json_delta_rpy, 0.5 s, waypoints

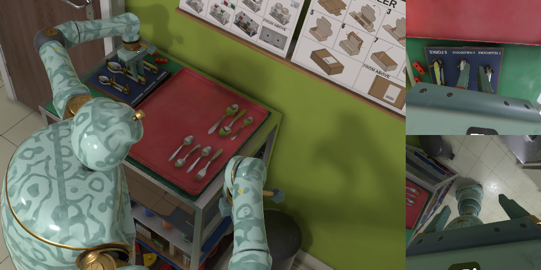R 386 -142 1151, 0 0 -100, 0 -100 0, 110. L 284 651 965, 11 -8 -99, -86 -50 -5, 18. Base. Camera 74 -727 2225, 22 62 -75, 96 -26 7

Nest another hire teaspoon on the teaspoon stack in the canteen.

{"right": {"position": {"x": 0.2, "y": 0.0, "z": 0.1}, "rotation": {"roll": 0.1, "pitch": -0.1, "yaw": 0.0}}, "left": {"position": {"x": 31.5, "y": -139.1, "z": -0.2}, "rotation": {"roll": 7.6, "pitch": 0.7, "yaw": -33.7}}}
